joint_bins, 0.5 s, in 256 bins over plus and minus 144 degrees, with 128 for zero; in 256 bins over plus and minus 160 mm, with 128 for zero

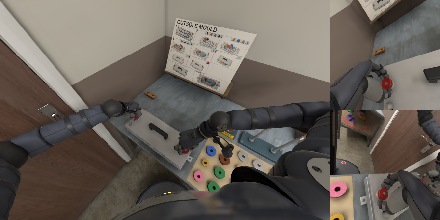R joints 70 73 -106 138 77 -38 -29, 279 -161 83, 1 0 -100, 2 100 0, 34, tips 15 23 124, 24 72 126, 6 72 126, -10 41 56, -22 41 51. L joints 62 35 -82 105 40 -60 47, 535 49 82, 0 0 -100, -87 49 0, 28, tips 15 -25 125, 24 -68 126, 6 -69 126, -10 -40 66, -22 -39 59. Torso joints 726. Base. Head -14 52. Camera 123 -19 630, 60 -15 -79, -25 -97 0

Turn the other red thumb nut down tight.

132 117 130 118 151 109 87 102 128 128 128 128 128 128 129 127 128 128 127 133 128 126 134 133 130 123 123 148 140 99 31 129 119 126 127 132 127 128 133 127 128 128 124 129 127 125 127 128 128 128 128 128
